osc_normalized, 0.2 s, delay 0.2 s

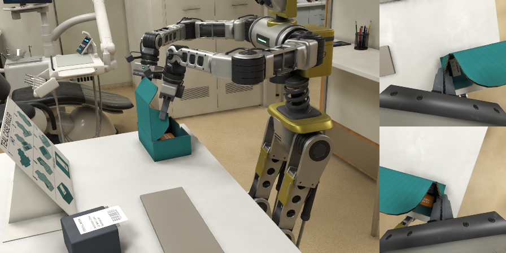R 532 -130 1018, 26 18 -95, 57 -82 0, 2. L 500 100 1018, 30 -10 -95, -32 -95 0, 2. Base. Camera 700 1446 1502, -19 -91 -36, -97 23 -5

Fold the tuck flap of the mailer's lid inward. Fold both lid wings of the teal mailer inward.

[-0.027, 0.033, -0.006, 0.006, -0.035, -0.231, 1.00, -0.019, -0.038, -0.006, -0.001, -0.042, 0.230, 1.00, 0.000, 0.000, 0.000]
